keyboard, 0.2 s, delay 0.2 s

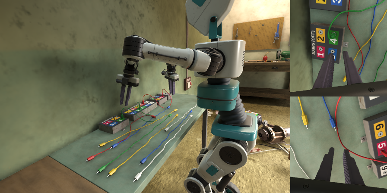R 204 328 1259, 5 98 18, -48 -14 87, 22. L -149 285 912, -25 97 -5, 92 22 -32, 22. Base. Camera 450, -2 27 96, 100 7 0

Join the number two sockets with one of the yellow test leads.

R> a1 f10 s23 i3 q2 l7 L> a18 f19 s36 k7 e4 j2
